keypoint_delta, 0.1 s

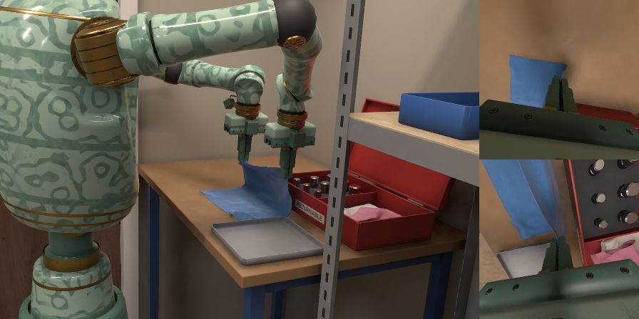R 127 336 1195, -2 100 8, 92 -2 40, 2. L 26 354 1403, -4 100 8, 92 0 40, 3. Base. Camera 449, 1 25 97, 100 -5 0

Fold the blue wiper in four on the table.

R482504492509499504501499501 L488504495503499501495499497 B500500500
